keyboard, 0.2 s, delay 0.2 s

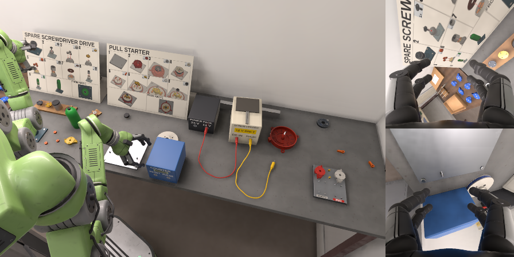R -225 920 591, 54 83 11, 24 -28 93, 75, tips 19 -45 146, 18 46 147, -18 46 146, -18 -46 146. L -763 735 988, -15 79 60, 19 62 -76, 75, tips 18 46 147, 18 -45 147, -18 -46 147, -18 45 147. Base. Camera 981, -1 79 62, 100 2 0

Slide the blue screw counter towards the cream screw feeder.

R> d3
